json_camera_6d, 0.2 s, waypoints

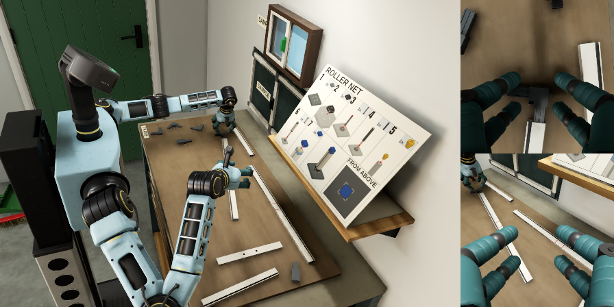R 25 57 1039, 40 -9 91, 89 27 -36, 37, tips 19 -27 131, 19 27 131, -19 27 131, -19 -27 131. L -34 -122 1644, -12 55 83, 98 -8 20, 33, tips 19 25 131, 19 -24 131, -19 -26 131, -19 25 132. Base. Camera 937, 6 -80 -60
{"right": {"position": [0.025, 0.057, 1.039], "rotation": [0.215, -0.958, -0.189, 0.893, 0.271, -0.360], "gripper": 0.037, "thumb": [0.019, -0.027, 0.131], "index": [0.019, 0.027, 0.131], "middle": [-0.019, 0.027, 0.131], "ring": [-0.019, -0.027, 0.131]}, "left": {"position": [-0.034, -0.122, 1.644], "rotation": [-0.174, -0.832, 0.527, 0.977, -0.080, 0.196], "gripper": 0.033, "thumb": [0.019, 0.025, 0.131], "index": [0.019, -0.024, 0.131], "middle": [-0.019, -0.026, 0.131], "ring": [-0.019, 0.025, 0.132]}, "base": [0.000, 0.000, 0.000]}

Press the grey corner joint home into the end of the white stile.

{"right": {"position": [0.025, 0.057, 1.039], "rotation": [0.214, -0.958, -0.190, 0.893, 0.271, -0.360], "gripper": 0.038, "thumb": [0.019, -0.027, 0.131], "index": [0.019, 0.027, 0.131], "middle": [-0.019, 0.027, 0.131], "ring": [-0.019, -0.027, 0.131]}, "left": {"position": [-0.064, -0.125, 1.628], "rotation": [-0.174, -0.832, 0.527, 0.977, -0.080, 0.196], "gripper": 0.034, "thumb": [0.019, 0.025, 0.131], "index": [0.019, -0.025, 0.131], "middle": [-0.019, -0.026, 0.131], "ring": [-0.019, 0.025, 0.132]}, "base": [0.000, 0.000, 0.000]}
